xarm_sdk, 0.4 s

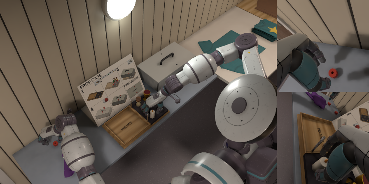R 631 -70 878, 2 2 -100, 54 84 3, 44, tips 21 26 154, 30 90 155, 6 90 154. L 884 488 870, 1 2 -100, -65 -76 -2, 46, tips 22 -25 153, 30 -91 154, 6 -91 154. Base. Camera -4 646 2230, 47 -44 -77, -68 -73 0
right.set_servo_cartesian([631.2, -70.1, 878.4, 178.5, 0.1, 147.6])
right.set_gripper_position(312)
right.move_thumb(21.3, 25.8, 153.6)
right.move_index(29.8, 89.7, 154.7)
right.move_middle(5.9, 90.1, 154.3)
left.set_servo_cartesian([883.8, 487.7, 870.0, -178.8, 0.0, -40.2])
left.set_gripper_position(327)
left.move_thumb(21.6, -25.0, 153.0)
left.move_index(29.8, -91.0, 154.2)
left.move_middle(5.6, -91.4, 154.4)
base.move(0.0, 0.0, 0.0)

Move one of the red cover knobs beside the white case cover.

right.set_servo_cartesian([630.9, -70.0, 877.8, 178.5, 0.1, 147.6])
right.set_gripper_position(313)
right.move_thumb(21.5, 25.2, 153.6)
right.move_index(29.7, 90.2, 154.7)
right.move_middle(5.9, 90.2, 154.3)
left.set_servo_cartesian([897.3, 479.0, 824.7, -178.9, 0.1, -40.3])
left.set_gripper_position(278)
left.move_thumb(21.7, -29.0, 153.0)
left.move_index(29.8, -88.7, 154.2)
left.move_middle(5.7, -88.9, 154.4)
base.move(0.0, -0.1, 0.0)
